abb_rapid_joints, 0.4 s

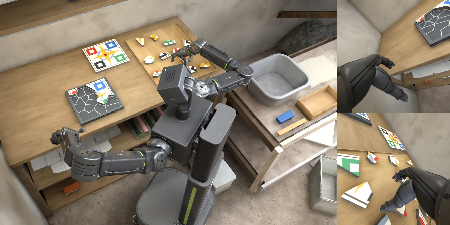R joints 109 124 -105 118 84 -58 -5, 316 -527 68, 1 0 -100, 100 -2 1, 71, tips 13 -3 105, 20 81 105, 6 81 106, -8 34 56, -18 33 50. L joints -33 134 16 116 79 -25 57, 518 269 110, 0 -1 -100, -98 18 0, 79, tips 13 7 104, 20 -85 106, 5 -85 105, -8 -34 55, -18 -33 50. Torso joints 637. Base. Camera -241 790 1492, 25 -54 -80, -87 -48 6
T_ROB_R: MoveAbsJ [108.5,124.4,-104.9,117.6,84.4,-57.6,-5.4], vmax, fine, tool0;
T_ROB_R: g_MoveTo 71.5;
T_ROB_R: Set_thumb [12.7,-3.0,104.6];
T_ROB_R: Set_index [19.6,81.4,105.4];
T_ROB_R: Set_middle [5.6,80.8,105.5];
T_ROB_R: Set_ring [-7.9,34.2,55.6];
T_ROB_R: Set_little [-17.8,32.7,50.1];
T_ROB_L: MoveAbsJ [-32.9,133.8,15.9,116.2,78.5,-25.3,57.1], vmax, fine, tool0;
T_ROB_L: g_MoveTo 79.1;
T_ROB_L: Set_thumb [13.0,6.9,104.4];
T_ROB_L: Set_index [19.7,-84.7,105.6];
T_ROB_L: Set_middle [5.5,-84.9,105.4];
T_ROB_L: Set_ring [-8.2,-33.9,55.5];
T_ROB_L: Set_little [-17.6,-33.3,50.0];
Set_torso [636.9];
Set_base [0.0,0.0,0.0];

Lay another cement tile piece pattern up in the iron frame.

T_ROB_R: MoveAbsJ [110.0,133.0,-100.8,99.9,101.3,-67.2,-41.7], vmax, fine, tool0;
T_ROB_R: g_MoveTo 71.2;
T_ROB_R: Set_thumb [12.8,-2.2,104.6];
T_ROB_R: Set_index [19.6,81.3,105.4];
T_ROB_R: Set_middle [5.6,81.0,105.5];
T_ROB_R: Set_ring [-8.0,34.5,55.1];
T_ROB_R: Set_little [-17.9,32.4,49.8];
T_ROB_L: MoveAbsJ [-33.0,133.9,15.9,116.1,78.5,-25.3,57.1], vmax, fine, tool0;
T_ROB_L: g_MoveTo 78.9;
T_ROB_L: Set_thumb [12.9,7.4,104.3];
T_ROB_L: Set_index [19.6,-83.8,105.6];
T_ROB_L: Set_middle [5.5,-84.7,105.4];
T_ROB_L: Set_ring [-8.2,-33.9,55.8];
T_ROB_L: Set_little [-18.2,-33.4,49.3];
